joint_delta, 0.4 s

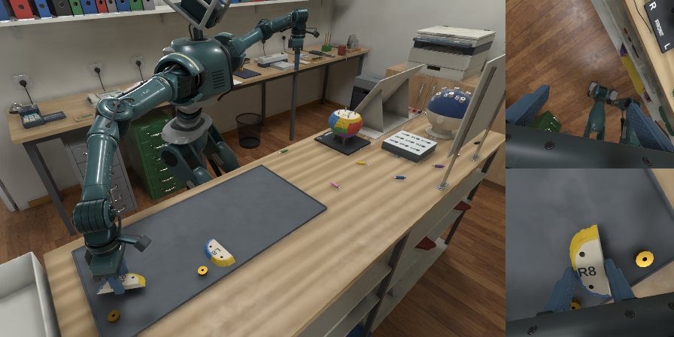R joints 80 96 -111 41 -66 71 -87, 168 -794 38, -1 0 -100, 48 -88 0, 42. L joints 122 72 -97 114 -71 107 -125, 368 331 284, 0 0 -100, 19 -98 0, 110. Torso joints 366. Base. Camera 612 -1100 642, -26 79 -56, 95 31 -2

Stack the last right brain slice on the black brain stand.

R524596624766340560752491 L499501499501499498500500 T501 B500500500
